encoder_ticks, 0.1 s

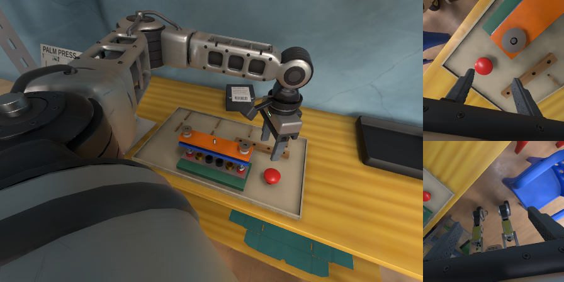R joints 115 31 -91 102 -67 97 -107, 393 -91 332, 0 0 -100, 0 -100 0, 110. L joints 88 58 -95 108 87 -84 -157, 422 254 144, 0 0 -100, 47 88 0, 62. Torso joints 413. Base. Head 53 45. Camera 89 65 509, 43 57 -70, 80 -60 0
3353,2399,1017,3212,1290,3153,829,110,3053,2708,973,3282,3043,1087,257,62,413,0,0,2048,2652,2556

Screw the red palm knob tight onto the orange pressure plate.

3352,2399,1017,3213,1290,3152,829,110,2996,2650,954,3244,2995,1141,274,66,413,0,0,2048,2652,2555
